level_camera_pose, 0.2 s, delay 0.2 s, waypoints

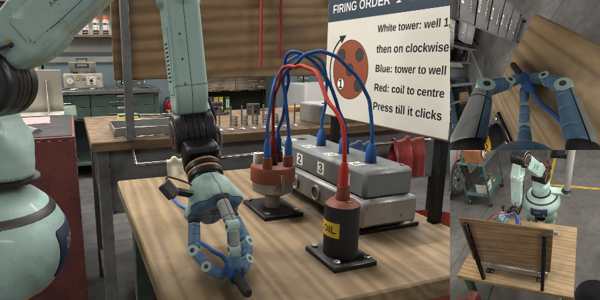R 8 298 588, 26 68 -69, -24 74 64, 18, tips 0 -16 145, 16 8 145, -16 8 145. Base. Camera 326, 0 21 98, 100 1 0
R502575397526568431476574564018t500500500i500500500m500500500 B500500500

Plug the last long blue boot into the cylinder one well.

R502564397526568431476574564003t500505497i486493493m514494493
